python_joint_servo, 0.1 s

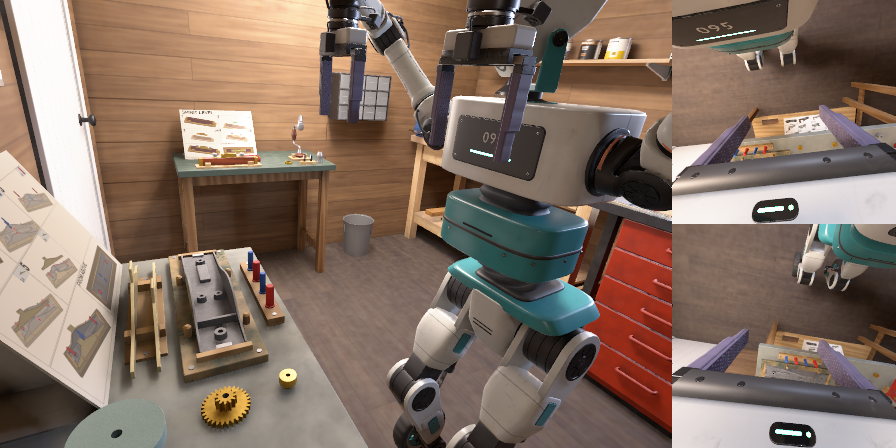R joints -16 137 47 100 139 -100 41, 356 -259 350, 0 0 -100, 0 100 0, 128. L joints 142 27 -94 104 140 -98 79, 296 75 336, 0 0 -100, 0 100 0, 128. Torso joints 333. Base. Camera 758 511 422, -44 -82 -36, -89 45 6
right.servo_j([-0.271, 2.394, 0.821, 1.745, 2.432, -1.743, 0.714])
right.gripper.move(0.128)
left.servo_j([2.470, 0.467, -1.634, 1.820, 2.436, -1.702, 1.387])
left.gripper.move(0.128)
torso.move(0.333)
base.move(0.000, 0.000, 0.000)

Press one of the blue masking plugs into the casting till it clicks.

pass
